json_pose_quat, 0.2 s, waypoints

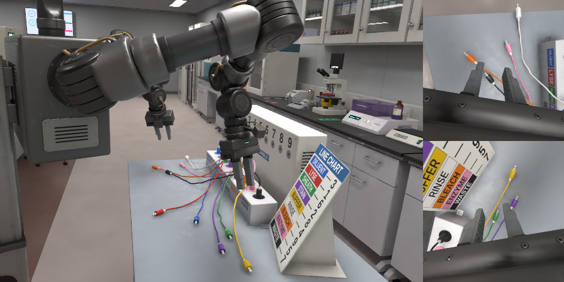R 442 -319 187, 5 -28 -96, -97 -23 2, 31. L 524 321 157, 35 25 -91, 76 -63 12, 32. Base. Camera -117 -952 519, 55 79 -25, 83 -56 5
{"right": {"position": [0.442, -0.319, 0.187], "rotation": [0.097, 0.778, -0.612, 0.106], "gripper": 0.031}, "left": {"position": [0.524, 0.321, 0.157], "rotation": [0.036, -0.878, -0.426, -0.214], "gripper": 0.032}, "base": [0.000, 0.000, 0.000]}

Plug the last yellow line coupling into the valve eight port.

{"right": {"position": [0.433, -0.336, 0.166], "rotation": [0.128, 0.723, -0.669, 0.111]}, "left": {"position": [0.518, 0.321, 0.152], "rotation": [0.054, -0.846, -0.496, -0.189]}, "base": [0.000, 0.000, -0.001]}
